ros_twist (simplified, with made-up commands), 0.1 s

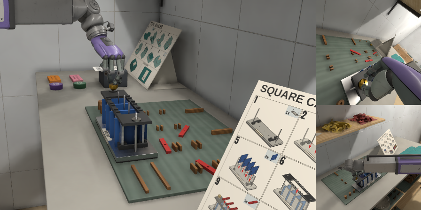R 658 268 954, -1 0 -100, 37 -93 0, 17, tips 15 32 122, 24 64 123, 6 64 123, -9 32 78, -18 32 70. Base. Camera 300 -744 1229, 43 84 -32, 90 -44 4

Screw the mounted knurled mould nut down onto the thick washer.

twist: {linear: {x: -0.001, y: -0.002, z: 0.004}, angular: {x: -0.03, y: -0.01, z: 2.04}}
gripper: {position: 0.013}
thumb: {thumb_x: 0.001, thumb_y: 0.013, thumb_z: -0.004}
index: {index_x: -0.004, index_y: -0.016, index_z: 0.002}
middle: {middle_x: 0.000, middle_y: 0.000, middle_z: 0.000}
ring: {ring_x: 0.000, ring_y: 0.000, ring_z: 0.000}
little: {little_x: 0.000, little_y: 0.000, little_z: 0.000}
cmd_vel: {linear: {x: 0.000, y: 0.000}, angular: {z: 0.00}}
